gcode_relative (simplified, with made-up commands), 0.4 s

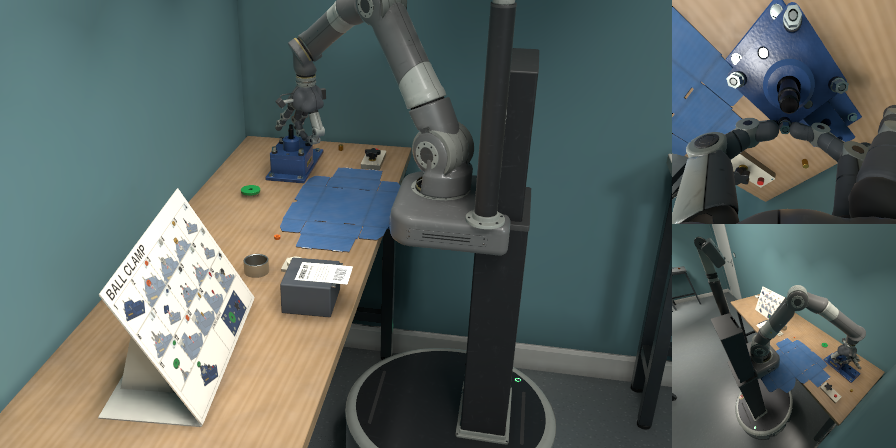R 501 -347 88, 0 0 -100, 72 -69 0, 12, tips 0 -18 158, 30 125 157, 0 17 160, -30 117 163. Base. Camera -110 1823 953, 21 -87 -45, -97 -23 -1

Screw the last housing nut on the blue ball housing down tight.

G91 G1 X-0.7 Y-0.9 Z0.1 A0.0 B0.0 C0.0 S13.1
M100 (middle) 0.0 0.7 1.2
M100 (ring) 0.0 -1.5 1.2
